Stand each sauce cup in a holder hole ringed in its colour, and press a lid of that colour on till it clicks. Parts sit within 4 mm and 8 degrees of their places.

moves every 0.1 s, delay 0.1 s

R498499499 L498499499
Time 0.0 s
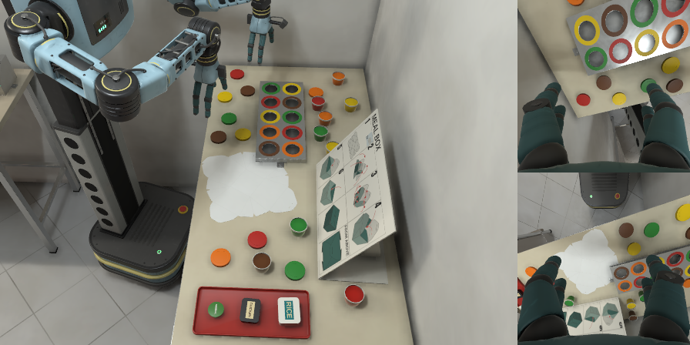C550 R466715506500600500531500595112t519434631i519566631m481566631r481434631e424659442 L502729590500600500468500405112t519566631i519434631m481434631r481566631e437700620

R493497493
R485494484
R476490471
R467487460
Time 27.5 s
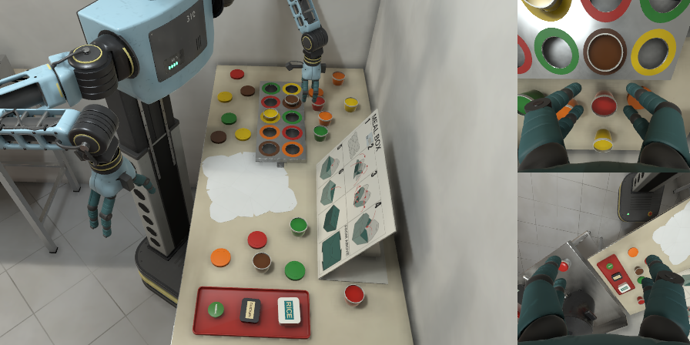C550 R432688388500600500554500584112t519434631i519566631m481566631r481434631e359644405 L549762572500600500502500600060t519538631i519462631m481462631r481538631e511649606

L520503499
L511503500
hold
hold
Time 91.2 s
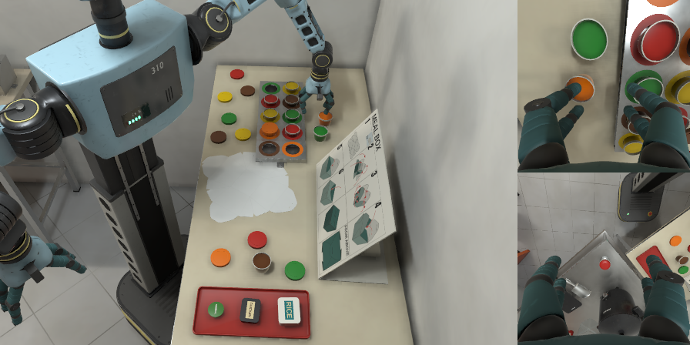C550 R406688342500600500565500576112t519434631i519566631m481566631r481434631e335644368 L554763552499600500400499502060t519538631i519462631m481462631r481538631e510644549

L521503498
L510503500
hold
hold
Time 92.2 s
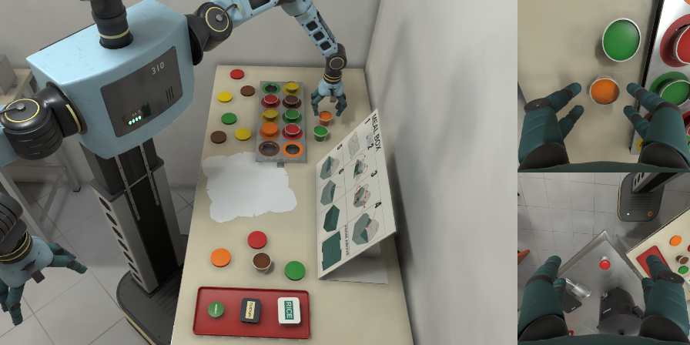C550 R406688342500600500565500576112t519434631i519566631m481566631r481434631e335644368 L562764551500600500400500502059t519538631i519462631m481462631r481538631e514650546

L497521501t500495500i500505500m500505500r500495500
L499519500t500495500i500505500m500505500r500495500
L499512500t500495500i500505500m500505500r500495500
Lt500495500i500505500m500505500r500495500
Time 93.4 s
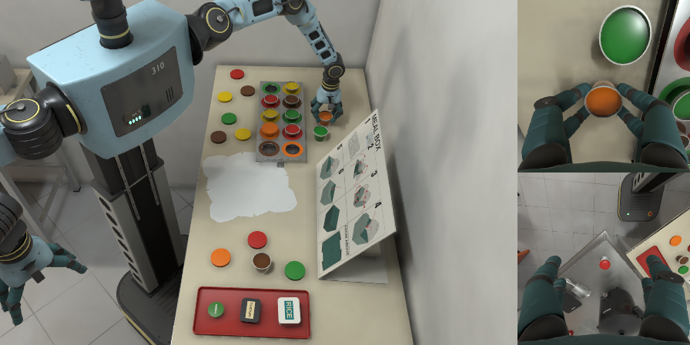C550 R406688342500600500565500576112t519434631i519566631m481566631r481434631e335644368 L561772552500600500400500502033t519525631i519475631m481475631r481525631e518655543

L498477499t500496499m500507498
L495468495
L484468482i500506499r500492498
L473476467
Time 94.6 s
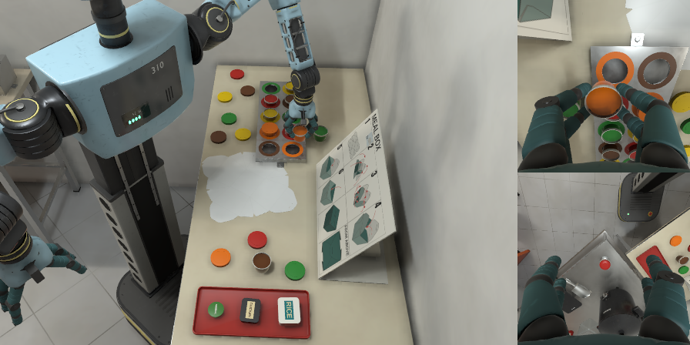C550 R406688342500600500565500576112t519434631i519566631m481566631r481434631e335644368 L534760518500600500400500502032t519524631i519476631m481475631r481525631e509641550

L489513487
L495510494
hold
hold
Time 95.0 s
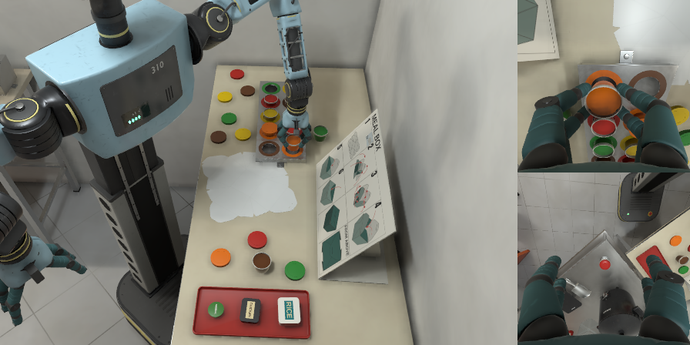C550 R406688342500600500565500576112t519434631i519566631m481566631r481434631e335643368 L531765512500600500400500502032t519524631i519476631m481475631r481525631e512644548

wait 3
L500500501
hold
hold
L499499501
hold
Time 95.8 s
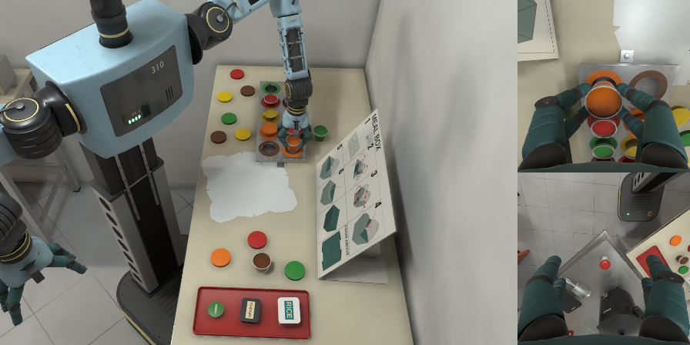C550 R406688342500600500565500576112t519434631i519566631m481566631r481434631e335643368 L531765513500600500400500502032t519524631i519476631m481475631r481525631e512645548

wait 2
L500508500
L500516500
L499519500
L499516500
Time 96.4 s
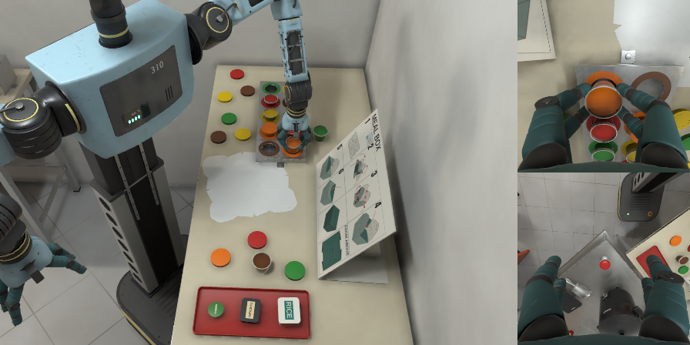C550 R405688342500600500565500576112t519434631i519566631m481566631r481434631e335643368 L531768513499600500400499502032t519524631i519476631m481475631r481525631e513646547

L500509500
hold
hold
hold
L499500500t500498499i500503499m500503499r500497499
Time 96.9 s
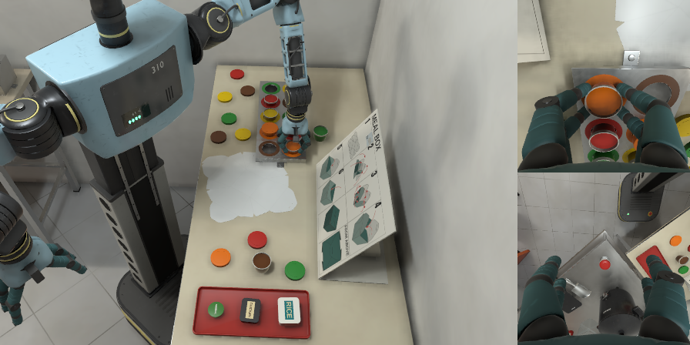C550 R406688342500600500565500576112t519434631i519566631m481566631r481434631e335643368 L531772513500600500400500502032t519524631i519476631m481475631r481525631e515649545

Lt500499500i500499500m500499500r500500501
Lt500502500i500498500m500498500r500502500
L500498500t500504500i500496500m500496500r500504500
L500494500t500511500i500490500m500490500r500511500
L499489500t500515500i500486500m500487500r500514500
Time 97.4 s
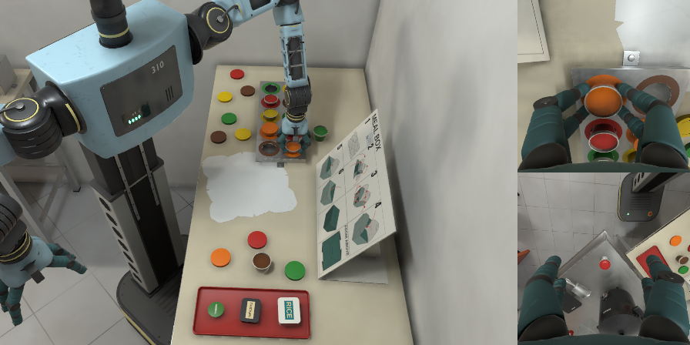C550 R406688342500600500565500576112t519434631i519566631m481566631r481434631e335643368 L531772513500600500400500502037t519526631i519473631m481472631r481527631e515649545

L498483498t500510500i500490500m500491500r500510500
L497480492t500504500i500495500r500505500
L493481475m500499500r500501500
L489485457
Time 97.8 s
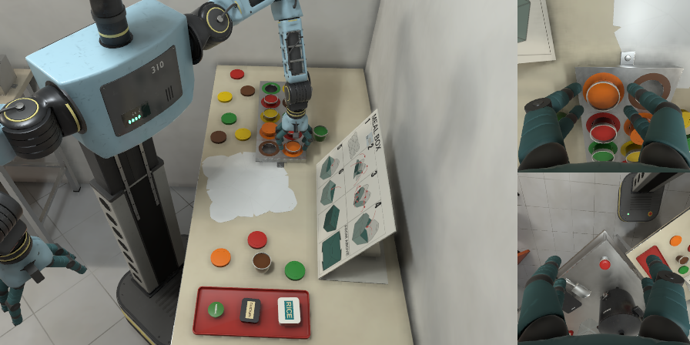C550 R406688342500600500565500576112t519434631i519566631m481566631r481434631e335643368 L530766512500600500400500502060t519539631i519462631m481462631r481538631e513646547

L486491443
L485495439
L485498438
L485499438
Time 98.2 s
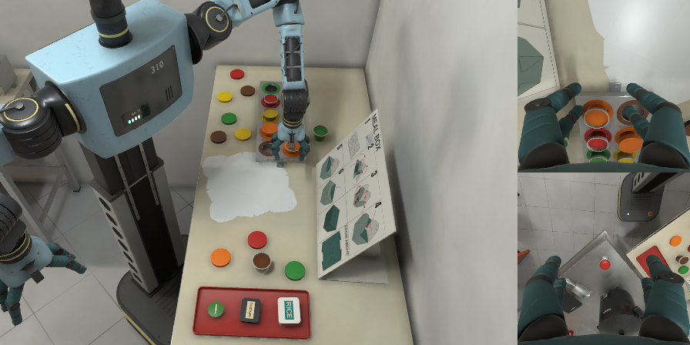C550 R405688342500600500565500576112t519434631i519566631m481566631r481434631e335643368 L526762494500600500400500502060t519538631i519462631m481462631r481539631e517651544

L485500439
L484500439
L484499439
L484499439e517530454
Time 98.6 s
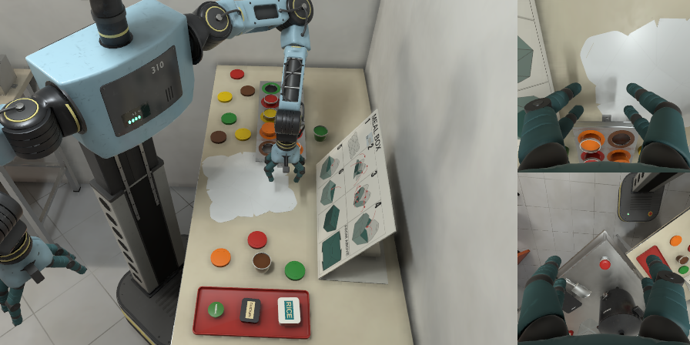C550 R406688342500600500565500576112t519434631i519566631m481566631r481434631e335643368 L521762471499600500400499502060t519538631i519462631m481462631r481539631e524663533

L484499439e515528450
L485499439e511526447
L484499439e506525446
L484499439e502522445
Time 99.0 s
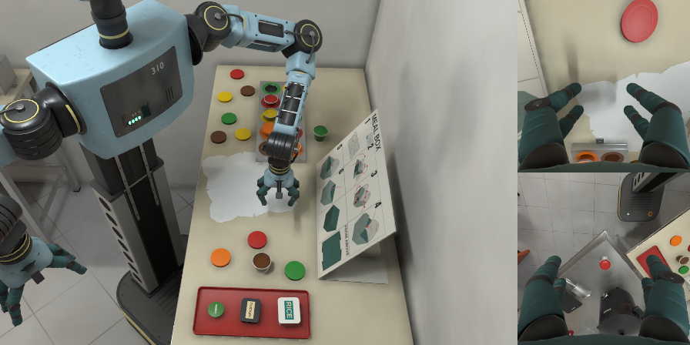C550 R406688341500600500565500576112t519434631i519566631m481566631r481434631e335644368 L516762448499600501400499502060t519538631i519462631m481462631r481539631e530674515

L484499440499500499500e499520444
L484499440e495517443
L484499440
L485500441
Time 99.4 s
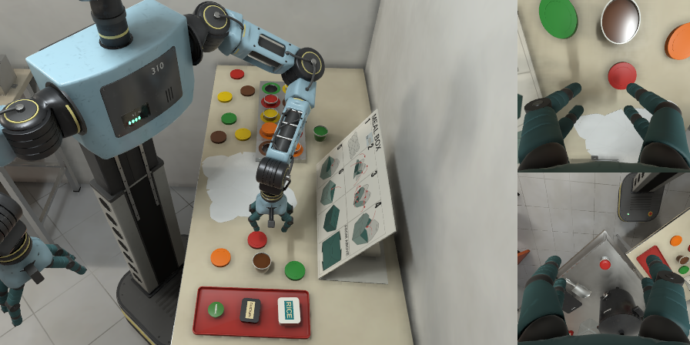C550 R405688341500600500565500576112t519434631i519566631m481566631r481434631e335644368 L511763426500600501400500502060t519538631i519462631m481462631r481539631e530681494

L488501452
L491502465
L494503481
L497504491
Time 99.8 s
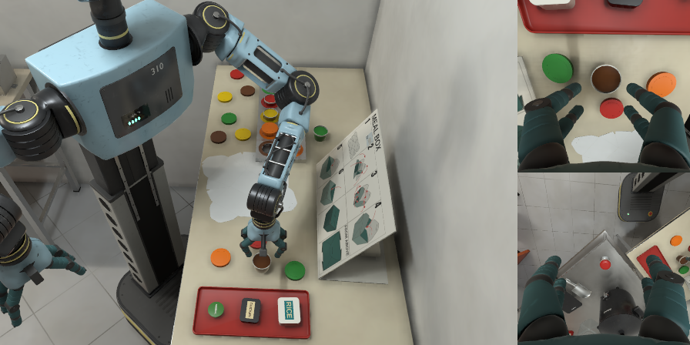C550 R405688341500600500565500576112t519434631i519566631m481566631r481434631e335644368 L506763407500600501400500502060t519538631i519462631m481462631r481539631e526685477

hold
hold
L500500501
hold
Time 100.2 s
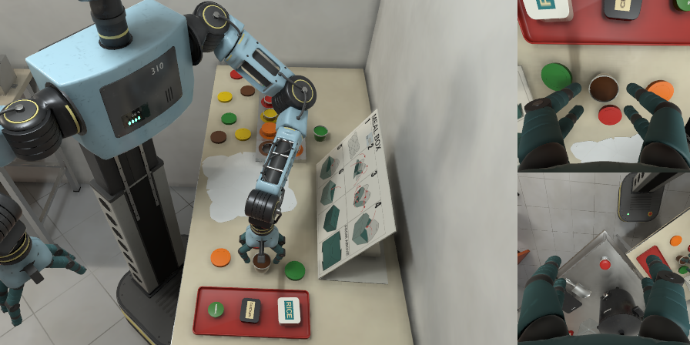C550 R405688341500600500565500576112t519434631i519566631m481566631r481434631e335644368 L506764404500600500400500502060t519538631i519462631m481462631r481539631e524686475

hold
L500509500t500495500i500505500m500505500r500495500
L500517499
L500521499t500495500i500505500m500505500r500495500
L500519501t500495500i500505500m500505500r500495500
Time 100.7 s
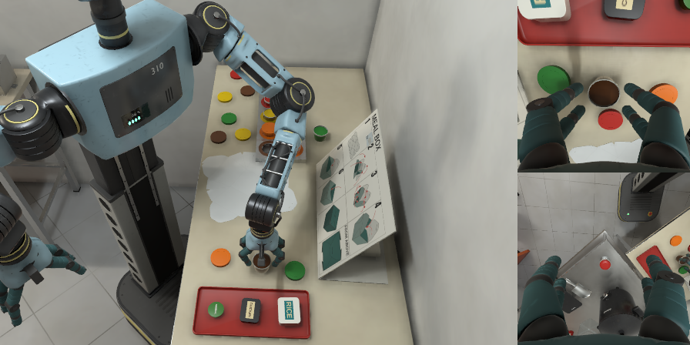C550 R405688341500600500565500576112t519434631i519566631m481566631r481434631e335644368 L506768404500600500400500502053t519534631i519465631m481465631r481535631e523687474

L500512502t500495500i500505500m500505500r500495500
L500505502t500495500i500505500m500505500r500495500
L500501501t500495500i500505500m500505500r500495500
Lt500496500i500505500m500505500r500495500
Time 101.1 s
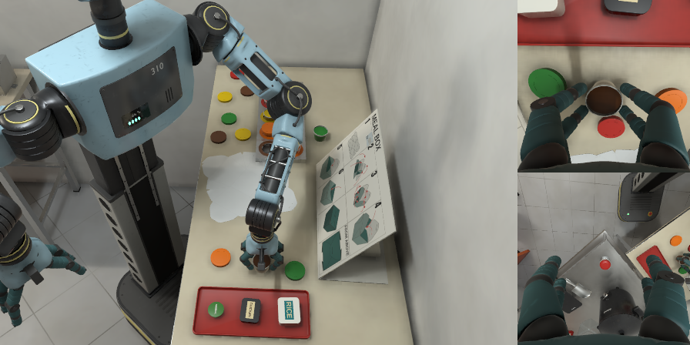C550 R405688341500600500565500576112t519434631i519566631m481566631r481434631e335644368 L506772404500600500400500502042t519529631i519470631m481470631r481530631e521689473

Lt500495500i500505500m500505500r500495500
Lt500496500i500505500m500505500r500498500
Lt500499500i500503499m500504499r500496499
L500499502t500496499i500508498m500509498r500490498
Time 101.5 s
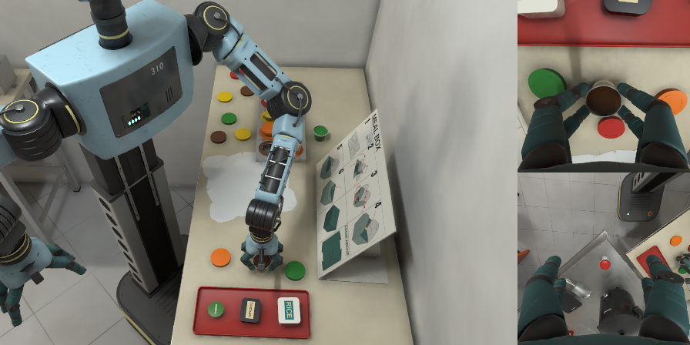C550 R405688341500600500565500576112t519434631i519566631m481566631r481434631e335644368 L506772403500600500400500502036t519525631i519473631m481473631r481528632e521689473

L500495502i500508498
L500489502
L500477503m500507498r500492498e509489503
L500468508e514485508
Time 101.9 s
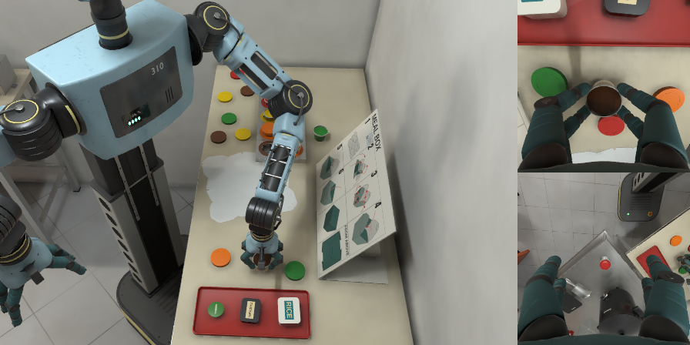C550 R405688341500600500565500576112t519434631i519566631m481566631r481434631e335644368 L506770404500600500400500502034t519525631i519474631m481474631r481526631e522689474

L501469526
L502477545
L503487559
L504495565
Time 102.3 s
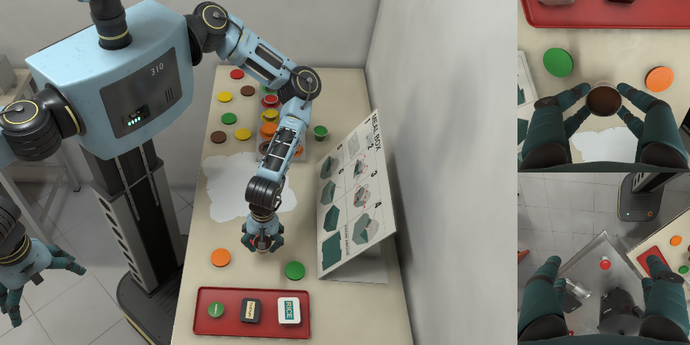C550 R405688341500600500565500576112t519434631i519566631m481566631r481434631e335644368 L506760414501600499400501502034t519525631i519474631m481474631r481526631e528684482

L504499566
L504500566
L503501566
L503501566e497476556
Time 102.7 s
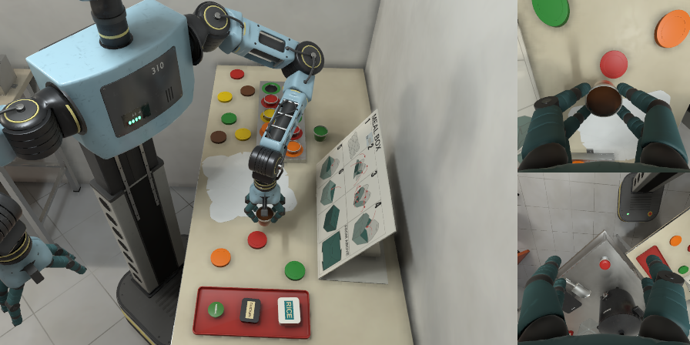C550 R405688341500600500565500576112t519434631i519566631m481566631r481434631e335644368 L507759437501600499400501502034t519525631i519474631m481474631r481526631e531680503

L503500566e493472554
L503500566
L503500566
L503500566
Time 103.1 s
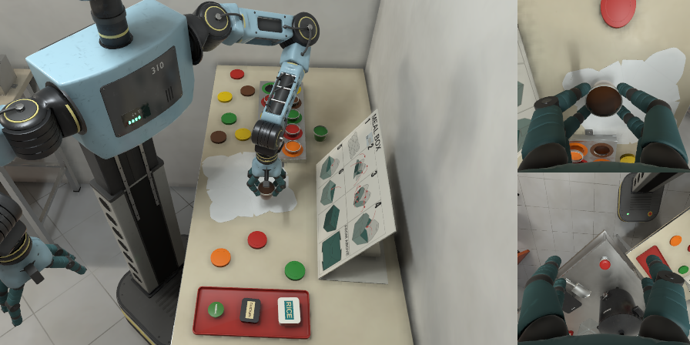C550 R406688341500600500565500576112t519434631i519566631m481566631r481434631e335643368 L508759461500600499400500502034t519525631i519474631m481474631r481526631e528670523

L503500565
L503500565
L503500565
L503500565
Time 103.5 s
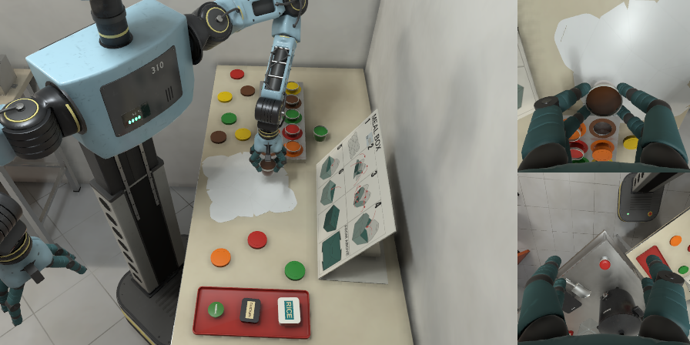C550 R406688342500600500565500576112t519434631i519566631m481566631r481434631e335643368 L509759484500600499400500502034t519525631i519474631m481474631r481526631e520657540

L503501564
L503504562
L503509549e485482510
L502512533501500501500
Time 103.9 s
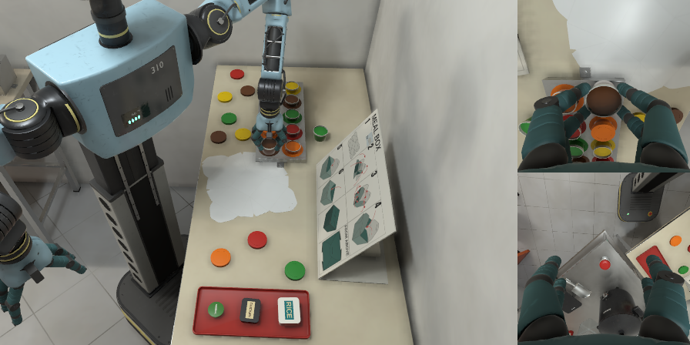C550 R405688342500600500565500576112t519434631i519566631m481566631r481434631e335643368 L510760507500600499400500502034t519525631i519474631m481474631r481526631e511643549

L501512517
L500509507
L500505502
hold
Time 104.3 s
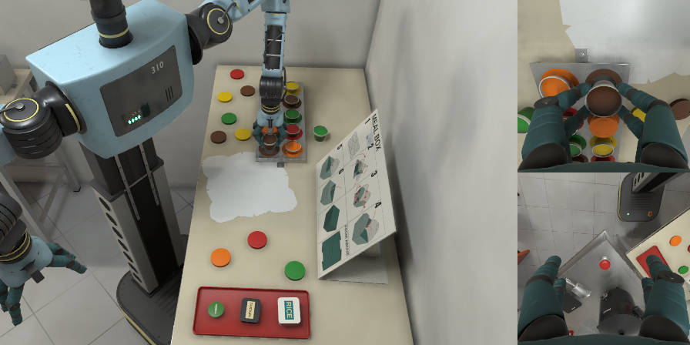C550 R406688342500600500565500576112t519434631i519566631m481566631r481434631e335643368 L511764514499600500400499502034t519525631i519474631m481474631r481526631e509642549

hold
hold
L500509500500500499500
L500517500
L500519500
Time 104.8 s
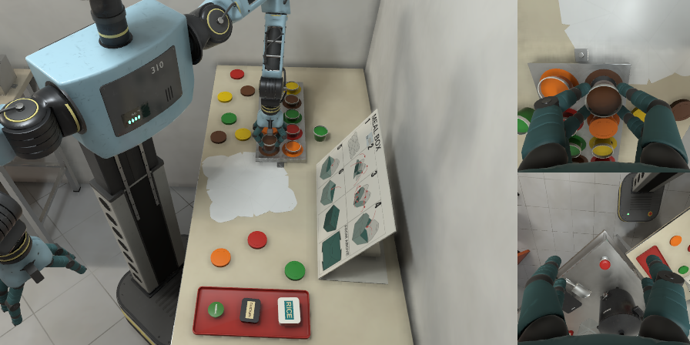C550 R405688342500600500565500576112t519434631i519566631m481566631r481434631e335643368 L510765513500600500400500502034t519525631i519474631m481474631r481526631e510643549

L500515500
L499509500
hold
hold
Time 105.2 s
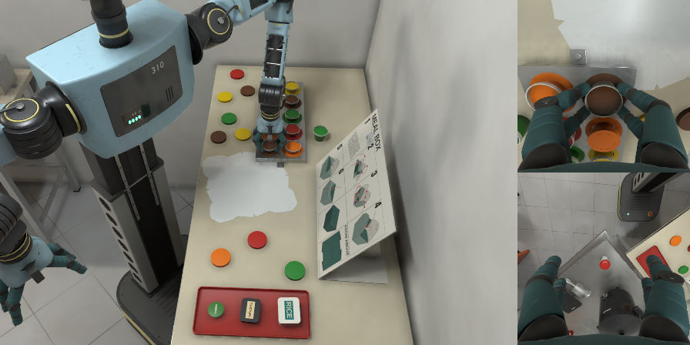C550 R406688342500600500565500576112t519434631i519566631m481566631r481434631e335643368 L511771513500600500400500502034t519525631i519475631m481474631r481526631e513648547

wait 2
L500501500i500505499m500505499r500494499
Lt500499500i500502500m500502500r500498500
Lt500501500i500499500m500499500r500501500
L500499501t500504500i500497500m500497500r500503500
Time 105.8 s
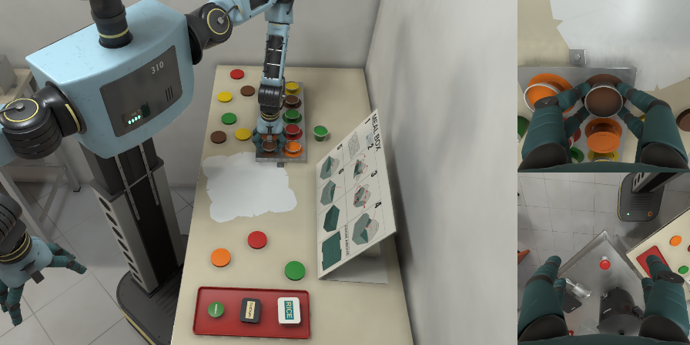C550 R405688342500600500565500576112t519434631i519566631m481566631r481434631e335643368 L510772513500600500400500502034t519525631i519474631m481474631r481526631e513648547

L500495501t500506500i500495500m500495500r500505500
L500490500t500515500i500485500m500485500r500515500
L499483497t500512500r500513500
L497479492i500490500m500491500r500509500
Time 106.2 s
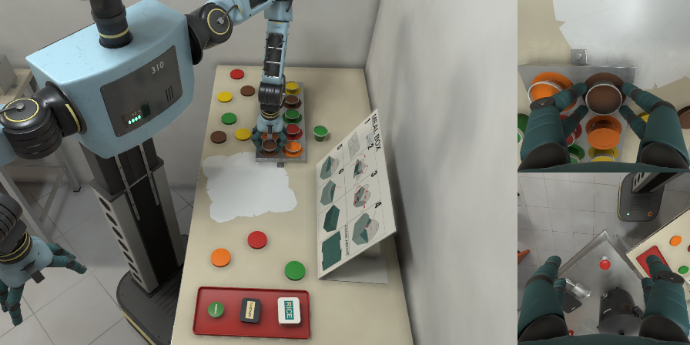C550 R406688342500600500565500576112t519434631i519566631m481566631r481434631e335643368 L511769513500600500400500502052t519535631i519466631m481466631r481534632e512647548

L491480475499501500500i500496500
L485485457
L481491444500502500500
L479496439500502500500
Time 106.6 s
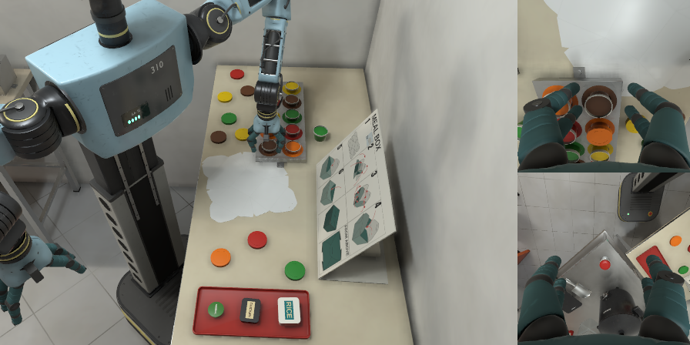C550 R405688342500600500565500576112t519434631i519566631m481566631r481434631e335643368 L507763503500600500400500503064t519540631i519460631m481460631r481540631e512645548

L479499438500503500500
L479500438
L478499439500502500500
L478499439499502500500e521543453
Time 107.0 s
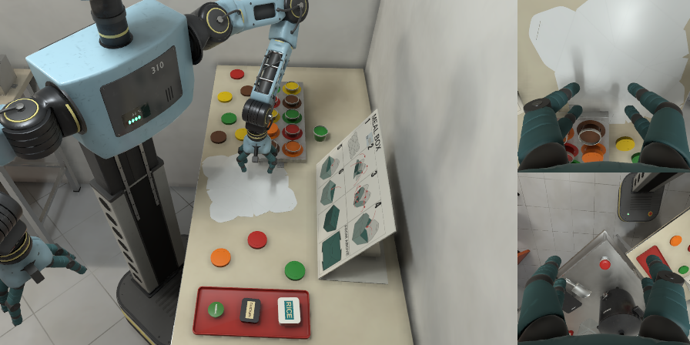C550 R406688342500600500565500576112t519434631i519566631m481566631r481434631e335643368 L500763480500600501400500506064t519540631i519460631m481460631r481540631e520660539

L478499439499503500500
L478500439
L478499439500502500500
L478499439499502500500
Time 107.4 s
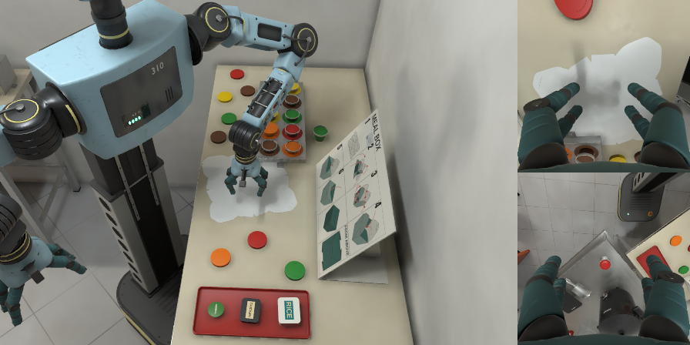C550 R406688341500600500565500576112t519434631i519566631m481566631r481434631e335644368 L492763458500600501400500509064t519540631i519460631m481460631r481540631e527675520

L478499439499503500500e498527439
L478499440e494522439
L478499440499502500500e489519439
L478500440499502500500e485516442
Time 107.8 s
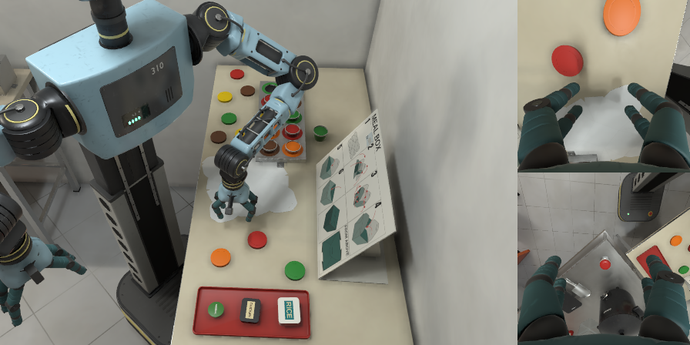C550 R406688341500600500565500576112t519434631i519566631m481566631r481434631e335644368 L485763435500600501401500512064t519540631i519460631m481460631r481540631e527686498

L478503441499503500500
L480507444
L486514459
L492519477499501500500
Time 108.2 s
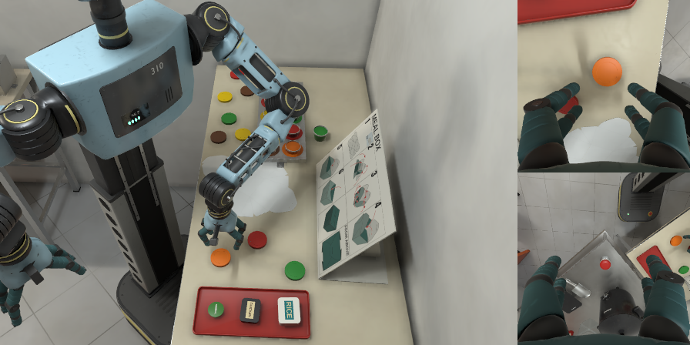C550 R405688341500600500565500576112t519434631i519566631m481566631r481434631e335644368 L478764413501600501401500514064t519540631i519460631m481460631r481540631e520692477

L497517492
L499512500
hold
hold
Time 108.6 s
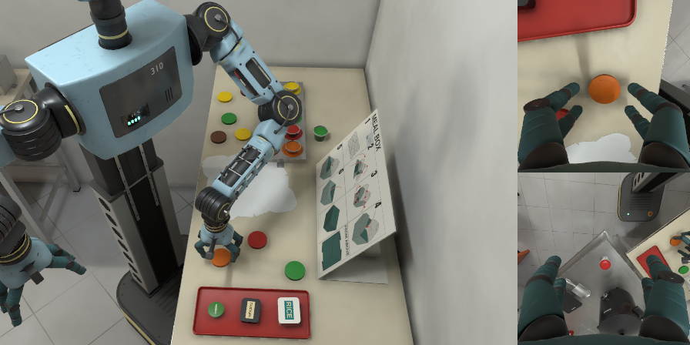C550 R405688341500600500565500576112t519434631i519566631m481566631r481434631e335644368 L476770409501600501401500515064t519540631i519460631m481460631r481540631e516695471

hold
hold
L500510501t500495500i500505500m500505500r500495500
L499519502
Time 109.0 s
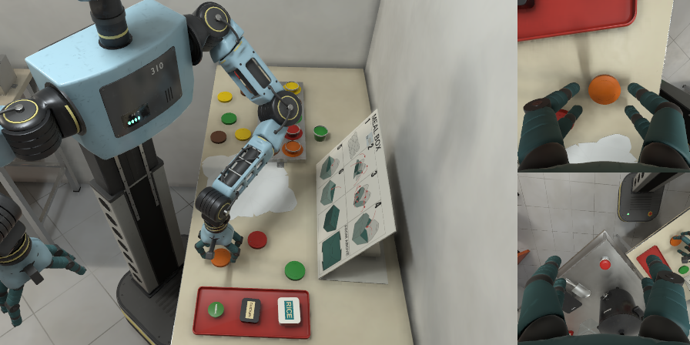C550 R405688341500600500565500576112t519434631i519566631m481566631r481434631e335644368 L476770409501600500401501515064t519540631i519460631m481460631r481540631e516695472

L499521502t500495500i500505500m500505500
L499516501499500501500t500495500i500505500m500505500r500495500
L500508501t500495500i500505500m500505500r500495500
Lt500495500i500505500m500505500r500495500
